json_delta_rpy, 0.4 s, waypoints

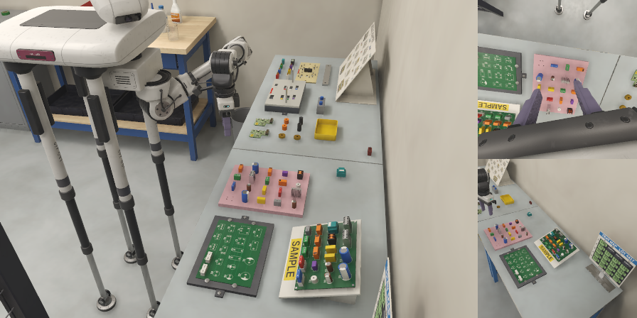R 539 -124 250, 0 0 -100, -36 93 0, 56. Base. Camera 885 -1240 952, -22 78 -58, 97 24 -4

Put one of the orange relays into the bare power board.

{"arm": {"position": {"x": 7.2, "y": 40.5, "z": -91.0}, "rotation": {"roll": -0.1, "pitch": 0.1, "yaw": 28.7}, "grip": 0.25}, "base": {"forward": -0.2, "left": 0.3, "turn_left": 0.0}}
